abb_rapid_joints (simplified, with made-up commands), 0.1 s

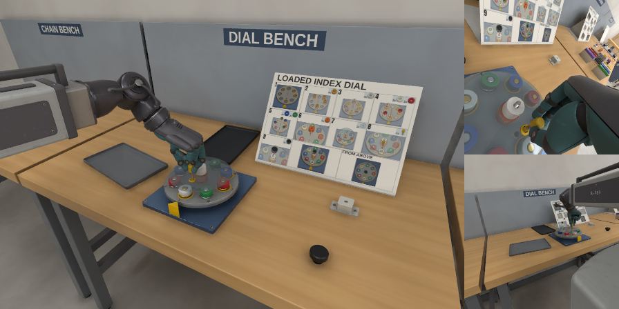R joints 10 87 23 -32 -67 62, 605 -182 115, 0 0 -100, 43 -90 0, 8, tips 15 35 122, 24 60 122, 7 58 123, -7 29 64, -17 31 57. Torso joints 618. Base. Camera 138 -590 494, 74 45 -50, 50 -86 -3
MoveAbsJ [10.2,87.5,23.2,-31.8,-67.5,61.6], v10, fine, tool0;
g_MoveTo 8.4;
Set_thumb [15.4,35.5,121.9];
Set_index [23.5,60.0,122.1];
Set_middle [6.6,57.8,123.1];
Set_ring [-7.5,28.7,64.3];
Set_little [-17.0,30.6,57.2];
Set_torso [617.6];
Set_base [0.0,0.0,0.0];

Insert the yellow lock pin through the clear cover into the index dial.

MoveAbsJ [9.9,85.8,23.2,-32.2,-66.2,62.8], v80, fine, tool0;
g_MoveTo 0.0;
Set_thumb [14.9,44.7,118.7];
Set_index [23.1,57.8,121.9];
Set_middle [6.0,51.1,120.1];
Set_ring [-7.8,29.1,63.6];
Set_little [-16.3,30.7,58.2];
